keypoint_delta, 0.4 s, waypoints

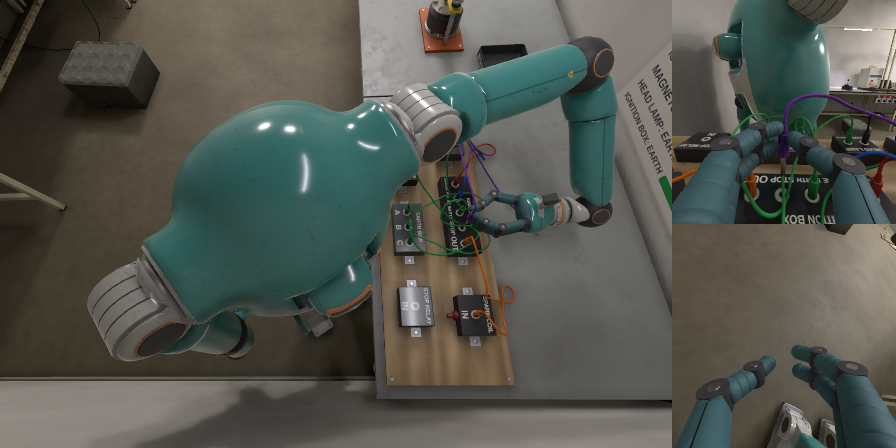R -436 1220 142, -33 74 58, 44 -43 79, 17, tips 0 -18 145, 12 16 146, -12 16 146. L 279 666 277, -100 3 0, 0 2 100, 5, tips 0 12 145, 12 -9 146, -12 -11 147. Base. Camera 1580, -5 93 36, 100 5 0

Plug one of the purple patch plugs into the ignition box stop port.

R500500500498502497502498504t500500500i500500501m500500501 L499508501500501494500501504t500486494i500511495m500511495 B500500500
